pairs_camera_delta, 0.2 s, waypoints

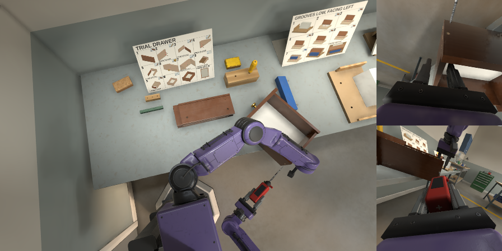R 357 352 1059, 71 -68 16, 60 48 -64, 46. L 563 153 1082, 28 -3 96, -70 -69 18, 40. Base. Camera 2008, -1 -24 -97

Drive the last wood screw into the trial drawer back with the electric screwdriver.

R: position x=+0 y=+0 z=-1 rotation rx=+0.1 ry=+0.2 rz=-0.1 grip=-10 | L: position x=+1 y=+0 z=+5 rotation rx=+0.0 ry=+0.4 rz=-0.1 | base forward=+0 left=+0 turn_left=+0.0
